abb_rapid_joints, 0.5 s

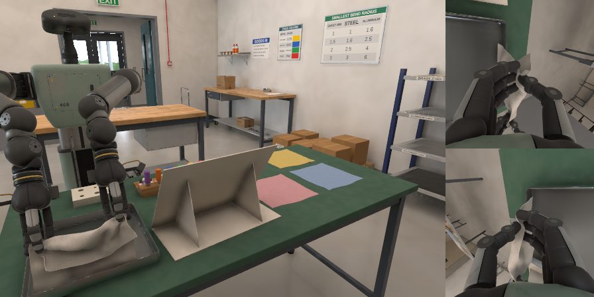R joints 99 16 -122 58 -46 -1 -41, 816 -171 132, 53 0 -85, -85 1 -53, 1, tips 0 -7 143, 23 4 144, 0 12 147, -23 6 145. L joints 98 -11 -129 34 -50 11 -34, 825 9 160, 53 0 -85, 85 -2 53, 0, tips 0 6 143, 23 -9 145, 0 -12 146, -23 -7 145. Torso joints 750. Base. Camera 1501 -83 537, -82 49 -30, 52 86 0
T_ROB_R: MoveAbsJ [98.9,15.7,-122.2,57.8,-46.0,-0.7,-41.1], vmax, fine, tool0;
T_ROB_R: g_MoveTo 1.0;
T_ROB_R: Set_thumb [0.0,-6.7,143.5];
T_ROB_R: Set_index [23.0,3.6,144.1];
T_ROB_R: Set_middle [0.0,12.0,147.2];
T_ROB_R: Set_ring [-23.0,6.3,145.3];
T_ROB_L: MoveAbsJ [97.6,-10.6,-129.1,33.9,-50.0,11.4,-33.8], vmax, fine, tool0;
T_ROB_L: g_MoveTo 0.0;
T_ROB_L: Set_thumb [0.0,5.6,142.8];
T_ROB_L: Set_index [23.0,-8.6,145.4];
T_ROB_L: Set_middle [0.0,-12.0,146.4];
T_ROB_L: Set_ring [-23.0,-7.3,144.8];
Set_torso [750.1];
Set_base [0.0,0.0,0.0];

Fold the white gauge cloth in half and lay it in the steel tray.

T_ROB_R: MoveAbsJ [97.5,18.2,-122.1,63.6,-44.5,-5.2,-39.4], vmax, fine, tool0;
T_ROB_R: g_MoveTo 0.1;
T_ROB_R: Set_thumb [0.0,-0.9,141.0];
T_ROB_R: Set_middle [0.0,4.0,144.2];
T_ROB_R: Set_ring [-23.0,4.5,144.5];
T_ROB_L: MoveAbsJ [97.2,-5.2,-125.5,46.9,-49.2,1.7,-30.2], vmax, fine, tool0;
T_ROB_L: Set_thumb [0.0,0.9,140.8];
T_ROB_L: Set_index [23.0,-6.5,144.5];
T_ROB_L: Set_middle [0.0,-7.2,144.8];
T_ROB_L: Set_ring [-23.0,-6.8,144.2];
